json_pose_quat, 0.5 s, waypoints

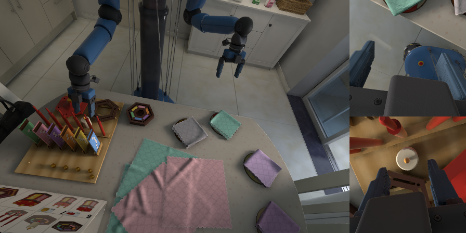R 462 -359 98, 29 -11 -95, -36 -93 0, 58. L 365 340 243, 26 0 -97, 0 -100 0, 94. Base. Camera 965 -120 768, -55 22 -81, 16 98 15
{"right": {"position": [0.462, -0.359, 0.098], "rotation": [0.030, 0.971, -0.179, 0.153], "gripper": 0.058}, "left": {"position": [0.365, 0.340, 0.243], "rotation": [0.001, -0.991, 0.002, -0.131], "gripper": 0.094}, "base": [0.000, 0.000, 0.000]}

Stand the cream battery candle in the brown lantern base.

{"right": {"position": [0.477, -0.365, 0.050], "rotation": [0.028, 0.972, -0.175, 0.154]}}
